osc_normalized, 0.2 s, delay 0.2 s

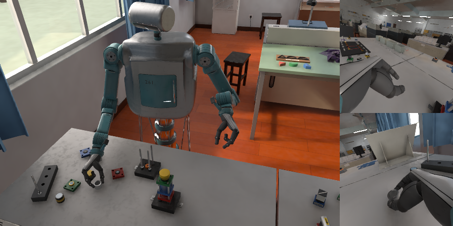R 571 -216 835, 60 57 -56, 69 -73 0, 16, tips 14 25 124, 15 68 125, 6 45 62. L 454 332 1019, 64 -45 -62, -58 -82 0, 11, tips 15 -28 124, 15 -66 125, 6 -44 74. Base. Camera 1362 271 1770, -82 -14 -55, -15 99 -4

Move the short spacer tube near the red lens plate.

[0.001, -0.001, -0.029, 0.000, 0.000, 0.000, 0.98, 0.000, 0.000, 0.000, 0.000, 0.000, 0.000, 0.000, 0.000, 0.000, 0.000, 0.000, 0.000, 0.000, 0.000, 0.000, 0.75, 0.000, 0.000, 0.000, 0.000, 0.000, 0.000, 0.000, 0.000, 0.000, 0.000, 0.000, 0.000]
